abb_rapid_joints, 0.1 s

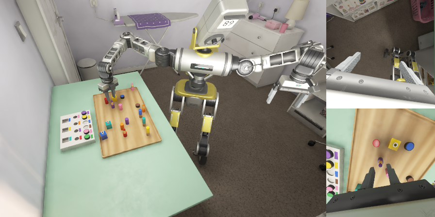R joints 81 123 -92 119 -91 80 -68, 188 -521 91, 0 0 -100, -90 44 0, 34. L joints 20 111 6 120 121 -102 31, 283 372 297, 0 0 -100, 0 -100 0, 110. Torso joints 337. Base. Camera 974 -52 781, -73 -13 -67, -19 98 3
T_ROB_R: MoveAbsJ [81.4,122.9,-92.0,119.5,-90.6,79.7,-67.6], vmax, fine, tool0;
T_ROB_R: g_MoveTo 33.5;
T_ROB_L: MoveAbsJ [19.7,110.6,5.8,120.0,120.6,-101.6,30.6], vmax, fine, tool0;
T_ROB_L: g_MoveTo 110.0;
Set_torso [336.8];
Set_base [0.0,0.0,0.0];

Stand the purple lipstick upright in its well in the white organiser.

T_ROB_R: MoveAbsJ [81.9,122.8,-92.5,119.2,-90.8,79.8,-67.7], vmax, fine, tool0;
T_ROB_L: MoveAbsJ [19.6,110.5,5.7,120.1,120.5,-101.5,30.7], vmax, fine, tool0;
Set_base [0.1,0.0,0.0];
